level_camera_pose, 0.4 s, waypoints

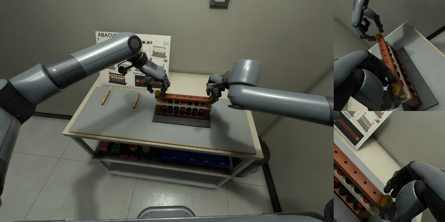R 192 452 433, 1 100 0, -9 0 100, 27, tips 16 24 123, 25 68 124, 6 69 125, -13 42 59. L -43 449 464, -2 100 0, -100 -2 4, 29, tips 17 -24 124, 26 -70 125, 6 -69 125, -13 -40 64. Camera 634, 0 79 62, 100 0 0
R548613358501600500491500600027t500500500i500500500m500500500r500500500 L489612366498600500400498504029t500500500i500500500m500500500r500500500

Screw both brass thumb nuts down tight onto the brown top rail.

R548613358500600501430499572028t501500500i500501500m500501500r500499507 L490612366499600501422500437029t500500499m500501500r500500502
